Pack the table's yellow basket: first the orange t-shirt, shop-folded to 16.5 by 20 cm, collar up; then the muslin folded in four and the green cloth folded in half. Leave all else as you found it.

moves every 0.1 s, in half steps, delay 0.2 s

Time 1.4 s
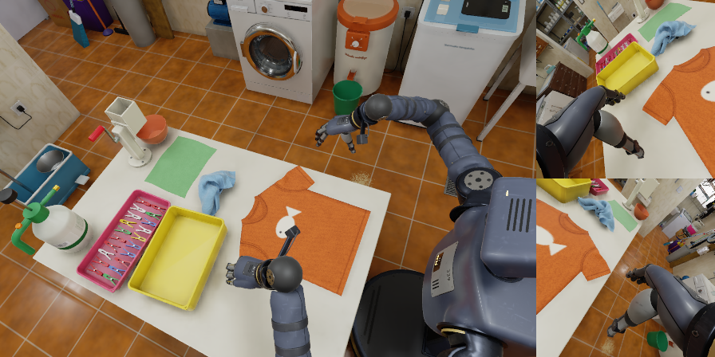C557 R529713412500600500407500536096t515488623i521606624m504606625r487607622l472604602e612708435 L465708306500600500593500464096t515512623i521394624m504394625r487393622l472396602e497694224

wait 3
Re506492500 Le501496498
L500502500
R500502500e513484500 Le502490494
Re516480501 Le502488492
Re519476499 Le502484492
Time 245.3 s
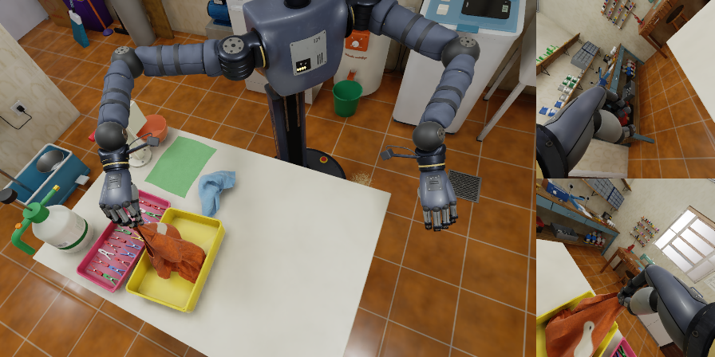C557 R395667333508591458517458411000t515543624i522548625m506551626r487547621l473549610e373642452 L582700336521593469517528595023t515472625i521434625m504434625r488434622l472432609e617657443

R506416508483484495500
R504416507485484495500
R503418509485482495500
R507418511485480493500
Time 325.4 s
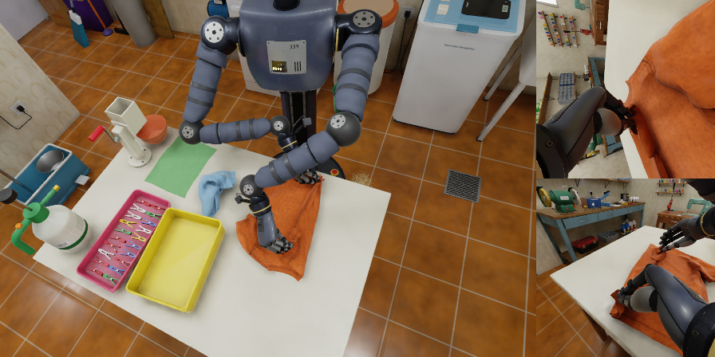C557 R511737397559580485489490401000t516544625i523549625m508553628r487547621l472549609e405703433 L483739336567572482533493594000t515461625i521447626m503450627r487453622l472451609e529668392

R500502500 L500504500
hold
hold
hold
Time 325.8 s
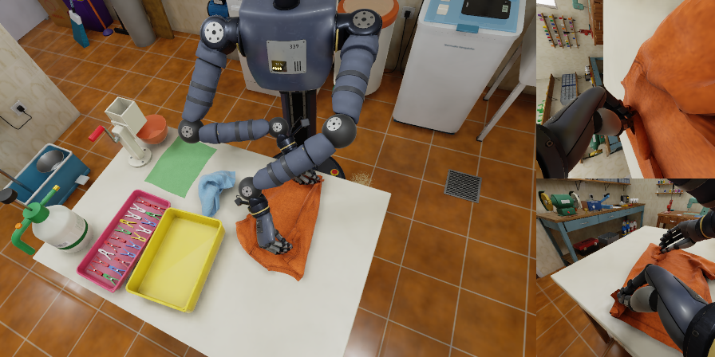C557 R511738398560578485489489401000t516544625i523549625m508553628r487547621l472549609e404704434 L483741337568571482533493594000t515461625i521447626m503450627r487453622l472451609e527670393

hold
hold
R502500499 L502500501
hold
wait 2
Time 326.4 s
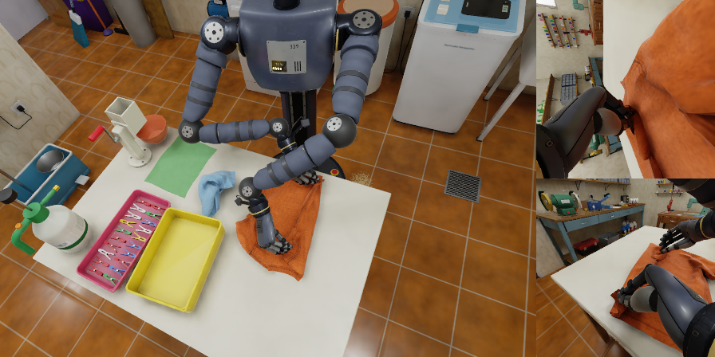C557 R512738397560578485489489401000t516544625i523549625m508553628r487547621l472549609e405704434 L483741337568571482533493594000t515461625i521447626m503450627r487453622l472451609e528670392

R502498501 L502494499499500502500
R504496499 L507488498501500504500e521500494
R507496498 L513482498503500505500e530504492
R509496497 L518476497502500507500
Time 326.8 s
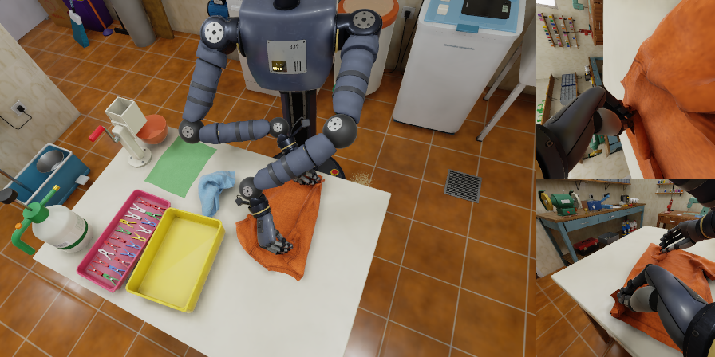C557 R512738397560578485489489401000t516544625i523549625m508553628r487547621l472549609e405704434 L483740336568571482533493594000t515461625i521447626m503450627r487453622l472451609e530670392

R513496498 L521470494501500511500
R515496498 L525468493503500511500
R516496496 L529468494504500514500
R516496494 L531470493504500514500
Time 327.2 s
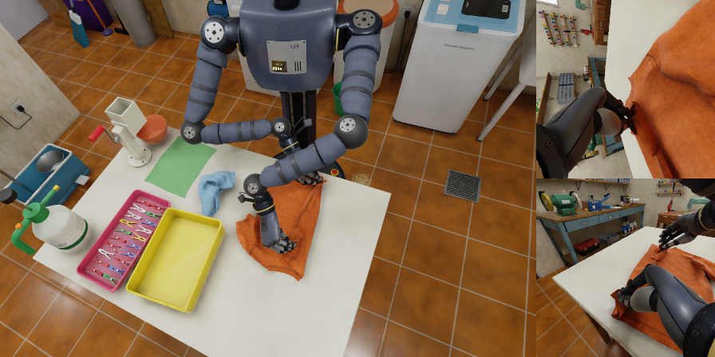C557 R514737397560578485489489401000t516544625i523549625m508553628r487547621l472549609e408704433 L487735336563576483534494594000t515461625i521447626m503450627r487453622l472451609e539668389

R518498495 L532474491504500514500
R518498497e520500489 L534476491504498514500
R518498497e518500489 L536476492504498514500
R516498496e517500491 L531482493503500509500
